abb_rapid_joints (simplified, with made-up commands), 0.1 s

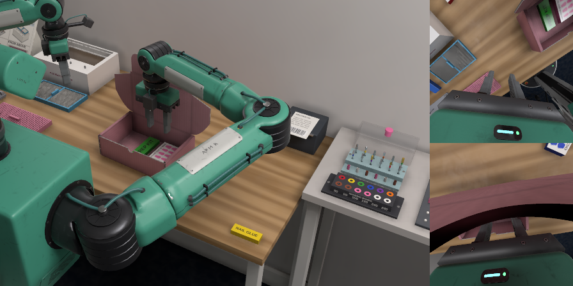R joints 100 24 -92 99 99 -91 77, 558 -40 121, 0 -1 -100, -4 -100 1, 44. L joints 105 54 -89 105 106 -96 6, 551 264 185, -1 -11 -99, -73 -68 8, 34. Torso joints 499. Base. Camera -449 -711 993, 71 35 -61, 47 -88 4
T_ROB_R: MoveAbsJ [100.0,23.7,-91.9,98.9,99.1,-90.9,77.4], v10, fine, tool0;
T_ROB_R: g_MoveTo 43.9;
T_ROB_L: MoveAbsJ [105.2,54.1,-89.2,105.5,106.3,-95.5,6.0], v10, fine, tool0;
T_ROB_L: g_MoveTo 34.3;
Set_torso [499.3];
Set_base [0.0,0.0,0.0];

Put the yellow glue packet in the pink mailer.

T_ROB_R: MoveAbsJ [101.2,30.8,-92.4,103.5,99.9,-91.4,75.0], v400, fine, tool0;
T_ROB_L: MoveAbsJ [105.3,54.1,-89.2,105.5,106.4,-95.6,6.0], v10, fine, tool0;
